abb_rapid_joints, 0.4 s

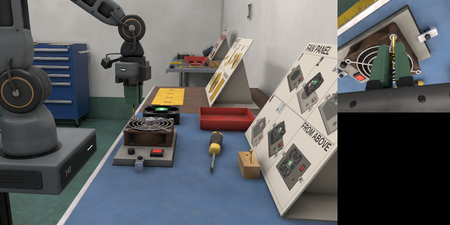R joints -12 -10 134 0 56 -149, 337 56 109, 0 0 -100, 34 94 0, 8. Torso joints 398. Base. Camera 503 -768 288, -8 97 -25, 100 9 1
MoveAbsJ [-11.5,-9.7,134.0,0.0,55.6,-148.8], vmax, fine, tool0;
g_MoveTo 8.0;
Set_torso [398.5];
Set_base [0.0,0.0,0.0];

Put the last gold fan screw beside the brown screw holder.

MoveAbsJ [-11.3,-11.1,133.2,0.0,57.8,-149.0], vmax, fine, tool0;
g_MoveTo 5.6;
